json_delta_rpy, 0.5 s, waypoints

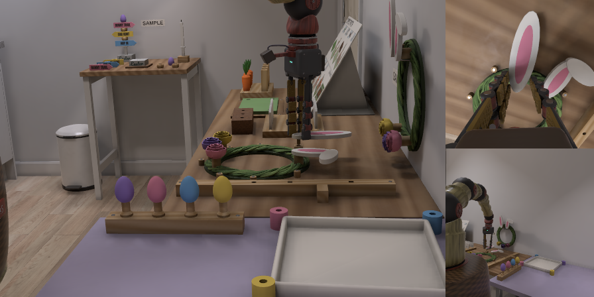R 762 354 875, -2 0 -100, 32 -95 0, 36. Base. Camera 639 -946 1196, -4 96 -27, 100 3 -4

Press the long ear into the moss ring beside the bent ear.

{"arm": {"position": {"x": 0.0, "y": 0.3, "z": -21.3}, "rotation": {"roll": 0.0, "pitch": -0.1, "yaw": 0.0}, "grip": 0.21}, "base": {"forward": 0.1, "left": -0.3, "turn_left": 0.0}}
